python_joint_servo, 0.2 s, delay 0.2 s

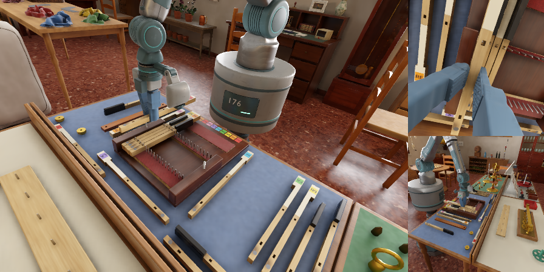R joints 29 38 119 2 23 -13, 441 -226 824, 1 1 -100, 32 95 2, 12. Torso joints 183. Base. Camera 920 119 1196, -76 -25 -60, -39 92 10
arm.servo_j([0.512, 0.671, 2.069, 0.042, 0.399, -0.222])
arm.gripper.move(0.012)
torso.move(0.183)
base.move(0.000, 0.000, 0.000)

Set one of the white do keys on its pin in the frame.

arm.servo_j([0.391, 0.730, 2.071, 0.075, 0.336, -0.134])
arm.gripper.move(0.000)
